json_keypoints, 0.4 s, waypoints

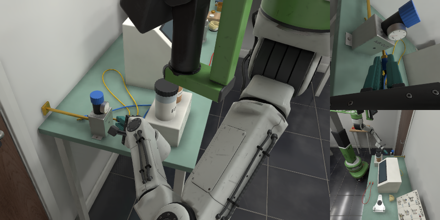R 757 14 954, 87 -36 -35, 15 -48 87, 13. Base. Camera 267 530 1644, 39 -64 -67, -83 -56 4
{"arm": {"points": [652.9, 57.3, 995.9, 754.4, 21.7, 940.3, 759.2, 6.2, 968.5]}, "base": [0.0, 0.0, 0.000]}

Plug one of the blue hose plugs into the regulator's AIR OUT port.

{"arm": {"points": [661.9, 43.8, 956.3, 764.1, 5.5, 905.5, 767.2, -4.2, 923.3]}, "base": [0.0, -0.4, 0.001]}
